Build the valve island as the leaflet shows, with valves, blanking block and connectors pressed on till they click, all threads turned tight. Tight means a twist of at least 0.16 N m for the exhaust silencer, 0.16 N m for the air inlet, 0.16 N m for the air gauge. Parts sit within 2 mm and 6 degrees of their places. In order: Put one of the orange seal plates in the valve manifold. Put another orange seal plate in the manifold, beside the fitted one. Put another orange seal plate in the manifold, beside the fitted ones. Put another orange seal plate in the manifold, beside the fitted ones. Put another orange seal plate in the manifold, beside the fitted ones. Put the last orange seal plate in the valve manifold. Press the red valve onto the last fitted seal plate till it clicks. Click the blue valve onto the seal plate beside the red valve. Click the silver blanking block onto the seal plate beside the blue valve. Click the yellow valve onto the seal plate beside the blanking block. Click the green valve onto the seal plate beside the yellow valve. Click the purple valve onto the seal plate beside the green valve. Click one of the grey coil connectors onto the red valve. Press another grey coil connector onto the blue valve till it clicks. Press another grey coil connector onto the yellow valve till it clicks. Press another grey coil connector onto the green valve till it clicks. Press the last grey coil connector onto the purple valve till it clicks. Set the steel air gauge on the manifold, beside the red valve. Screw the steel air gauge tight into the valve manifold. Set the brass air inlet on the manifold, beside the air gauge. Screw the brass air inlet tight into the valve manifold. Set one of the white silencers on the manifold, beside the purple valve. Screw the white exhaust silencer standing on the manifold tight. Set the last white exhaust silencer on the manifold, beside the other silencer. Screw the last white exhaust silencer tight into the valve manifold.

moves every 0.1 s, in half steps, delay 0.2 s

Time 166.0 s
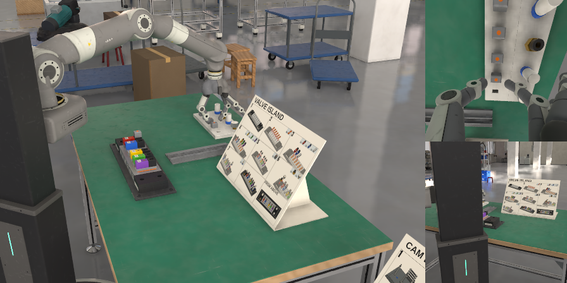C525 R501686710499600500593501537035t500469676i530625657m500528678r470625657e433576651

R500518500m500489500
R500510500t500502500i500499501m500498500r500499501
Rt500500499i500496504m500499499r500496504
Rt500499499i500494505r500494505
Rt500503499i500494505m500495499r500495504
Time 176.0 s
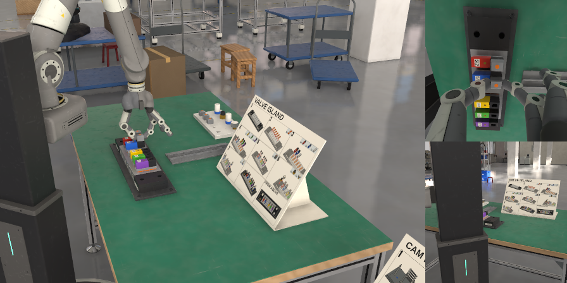C525 R432675643500600500593500537019t500478675i530598675m500520677r470607671e404513623

R500514502t500519492m500470486r500498501
R500508500t500505499m500492498r500501499
R502502500t500499500m500501501r500504498
R502498500498500502500t500498500m500502500r500503499
R500498500t500498499m500503500
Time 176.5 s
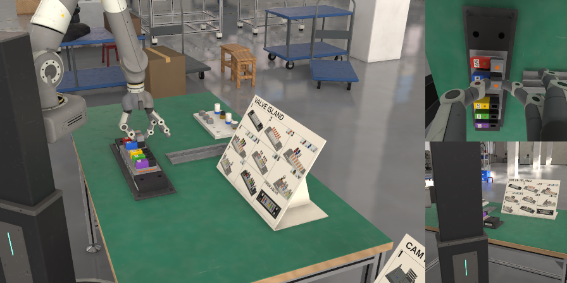C525 R432676643501600500593499537020t500477675i530595676m500520677r470601674e404514624

Rt500497500m500504500
Rt500498499
Rt500498500
Ri500512494m500502500r500508494
Ri500517491r500512492
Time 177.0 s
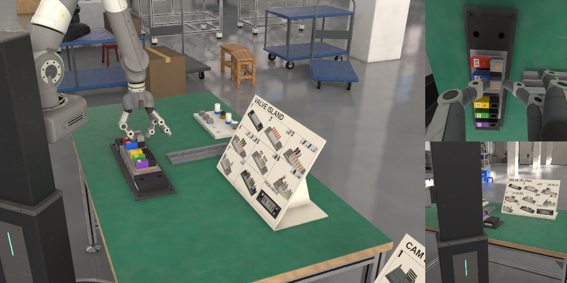C525 R432675644500600500593500537029t500473675i530595676m500525678r470604672e403514624

R500496500t500498500i500517490r500516488
R500480500t500498501i500516489r500513490
R502460502t500498501i500513490m500502501
R513456516i500510492m500502500r500505496
R532462534t500499500
